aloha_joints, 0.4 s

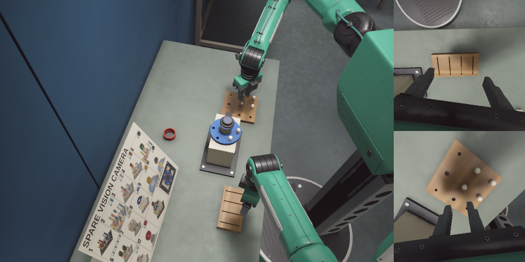R joints 44 88 -81 133 61 -65 -59, 320 -397 116, 0 0 -100, -93 -36 0, 28. L joints 91 27 -111 117 -100 71 -125, 452 61 177, 1 0 -100, 60 80 0, 90. Torso joints 802. Base. Camera 724 383 1115, -14 -54 -83, -98 21 3
[1.582, 0.465, -1.939, 2.036, -1.740, 1.240, -2.182, 0.82, 0.777, 1.527, -1.419, 2.329, 1.073, -1.141, -1.034, 0.25, 0.802, 0.000, 0.000, 0.000]

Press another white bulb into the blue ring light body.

[1.581, 0.466, -1.939, 2.036, -1.741, 1.240, -2.183, 0.82, 0.709, 1.526, -1.468, 2.255, 0.999, -1.026, -1.291, 0.25, 0.802, 0.000, 0.000, 0.000]
